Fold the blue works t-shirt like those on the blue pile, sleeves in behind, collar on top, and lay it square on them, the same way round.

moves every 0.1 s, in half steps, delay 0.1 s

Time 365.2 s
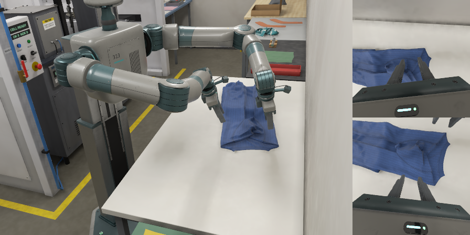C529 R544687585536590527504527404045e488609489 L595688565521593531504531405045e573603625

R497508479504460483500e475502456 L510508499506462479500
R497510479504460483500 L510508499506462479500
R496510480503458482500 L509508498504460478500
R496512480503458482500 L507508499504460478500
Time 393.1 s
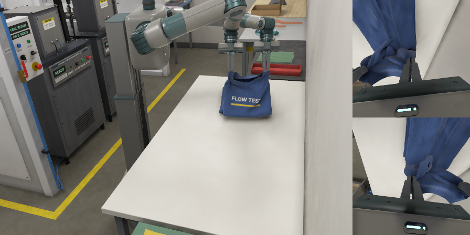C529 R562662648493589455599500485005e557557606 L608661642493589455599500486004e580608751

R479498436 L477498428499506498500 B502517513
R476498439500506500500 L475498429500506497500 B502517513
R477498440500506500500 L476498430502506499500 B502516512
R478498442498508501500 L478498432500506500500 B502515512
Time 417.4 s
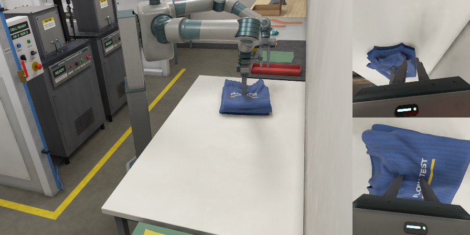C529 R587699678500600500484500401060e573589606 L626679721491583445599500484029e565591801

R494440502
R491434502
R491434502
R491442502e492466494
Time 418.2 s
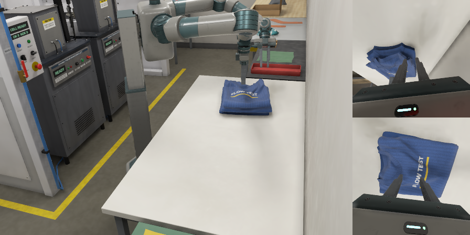C529 R585682678500600500484500401060e570579602 L626679721491583445599500484029e565591801

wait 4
R497498503
hold
hold
R486498517499500498493 L492500494504500499496
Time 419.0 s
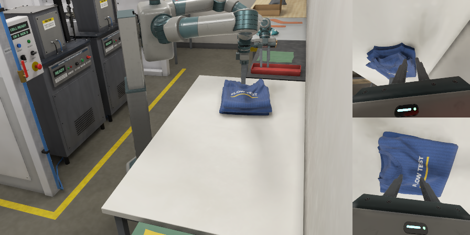C529 R585682678500600501484501401060e570579602 L626679721491583445599500484029e565591801

R475498532499500496483 L487500485507500499491
R464498547 L482502473511500498500
R461500555499500496488 L480504467513500497493
R457502564499500496500e534498560 L476508460516500497500
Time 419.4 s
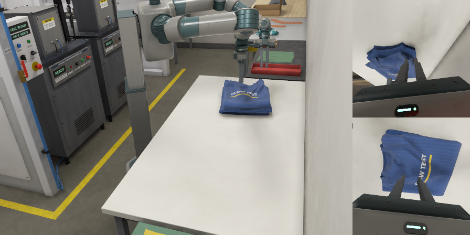C529 R581682684502600500484500401031e573579608 L624680718492585449599500484013e565587797

R454504569500500494491e536500575 L475512456519500497496
R453506571499500493500 L473516454520500496500
R453508571499500493500 L473520451523500496500
R457516567499500493500 L473526454523500496500e505502427
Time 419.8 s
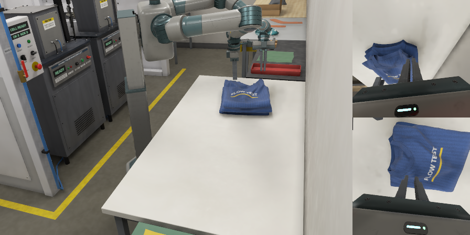C529 R574683695505600500484500401022e579579622 L620682709493591458599500484007e566582785

R462522560499498493500 L476528457523500496500e505516432
R468528552500500494500 L480532465520500496500e504526444
R476526542500500494500 L484528469517500495500e502526451
R484518527 L489520481
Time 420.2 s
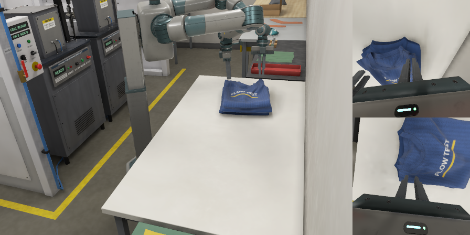C529 R568687705509600499484500401022e584583635 L617688702495596471599501484007e567584775

R491508514
hold
hold
hold
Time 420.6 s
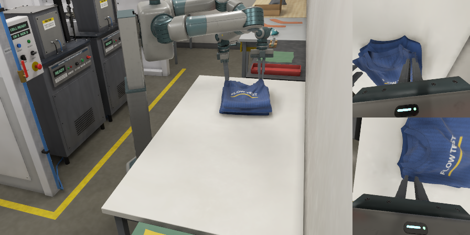C529 R566689708510599499484501401022e584585637 L616690700496596474599500484007e567585773

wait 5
R498500501 L497500503
R498506501 L498504501
R498510501 L498510501e503528503
R496512501 L498512501e504532502
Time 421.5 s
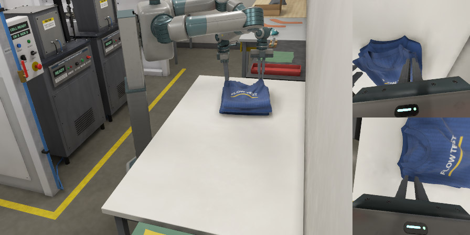C529 R566690708510599499484501401022e584585637 L616690700496596474599500484007e567586773

R496512501 L498512501e503530503
R497512503 L498512501e501526502
R497512503 L498512501
R497512503 L498510501
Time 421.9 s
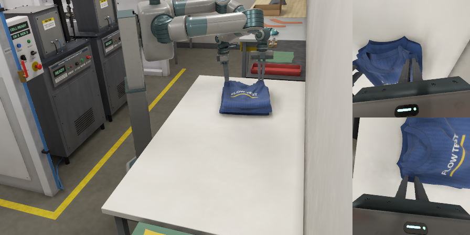C529 R566692708510599499484501401022e585587637 L616693700496596474599500484007e567590774

R496512501 L498512501
R497512500 L498512501
R497512500 L498512501
R497512500 L498510501
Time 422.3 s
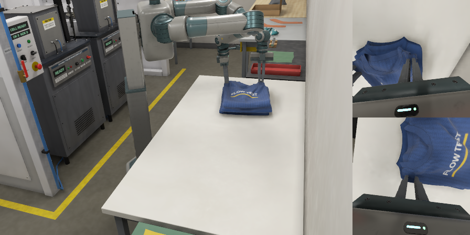C529 R566695708510599499484501401022e585589638 L617696700496596474599500484007e567592774

R497512503 L498510501
R497512503 L497512503
R497514503e501508510 L497512503
R496512501 L497512503
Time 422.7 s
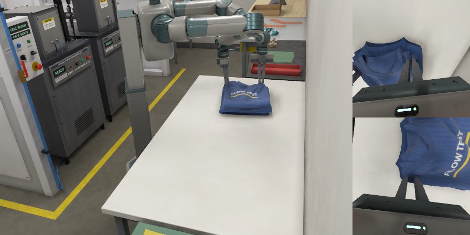C529 R566697708510599499484501401022e585591638 L617698700496596474599500484007e567594774

R496512501 L498512501
R496510501 L498512501
R496514501 L497512500
R497512503 L498512501
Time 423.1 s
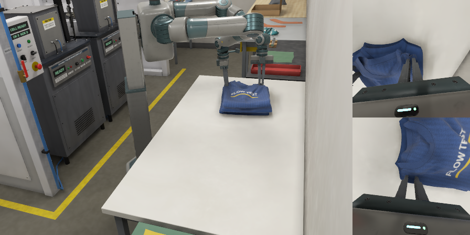C529 R566699708510599499484501401022e585593639 L617700700496596474599500484007e567596773

R497512503 L498512501
R497512503 L498512501
R497514500 L498512501e500524494
R497514500 L498514501e500530497
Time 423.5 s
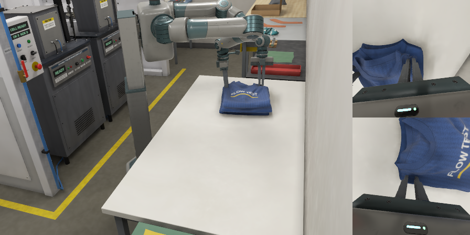C529 R566702708510599499484501401022e585595639 L617702700496596474599500484007e567598773

R498498501 L498498501e499506498
hold
L498498501
hold
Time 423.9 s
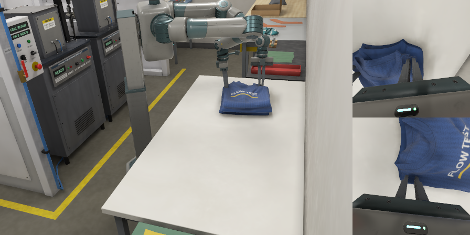C529 R566702708511599499484501401022e585595639 L617702700496596474599500484007e567598773

hold
hold
R496500501 L501500502
R494500502 L504502502
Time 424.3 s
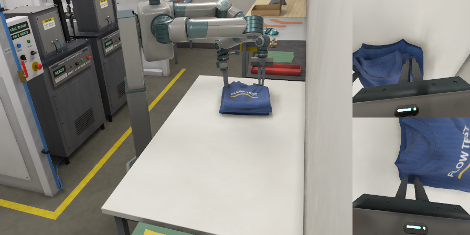C529 R566702708510599499484501401022e585595639 L617702700496596474599500484007e567598773

R493500504 L507502502
R493500504 L508502501
R493500504 L511500501
R493502504 L511502501
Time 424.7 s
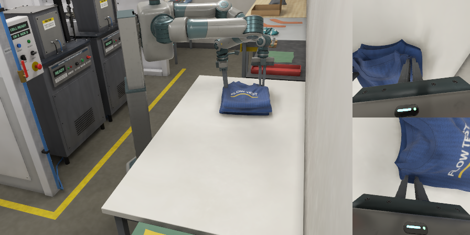C529 R565702708510599499484501401022e586595640 L619702700495596474599500484008e567599772

R493502504 L511502501
R493500504 L508502501
hold
hold
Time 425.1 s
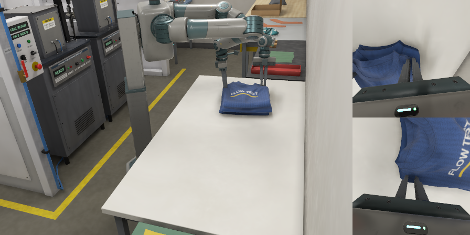C529 R564702709510599499484501401022e586595640 L620703700495596474599501484008e567601771

R497500503
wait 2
R498486501 L500486500
R498470501 L500472500
R498456501 L500458500
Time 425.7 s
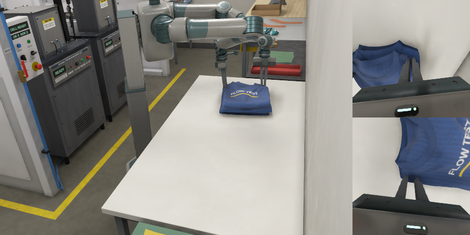C529 R564701709510599499484501401022e586594640 L620702700495596474599500484007e567599771

R496450501500500500508 L497448503500500500511
R497444500e495454494 L497440503
R496440498498500501513 L497436505496500501517
R495436491 L499432511493500501500
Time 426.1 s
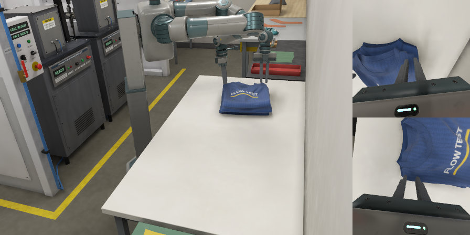C529 R564692709510599499484501401042e585587639 L621693700496596474599500484032e567593773

R495436483498500504512 L503432521490500501515
R495440473 L507434529490500501500
R494444468500500503509e480456453 L508438536491500502512
R494452466500500503500e479460455 L507444539491500502500
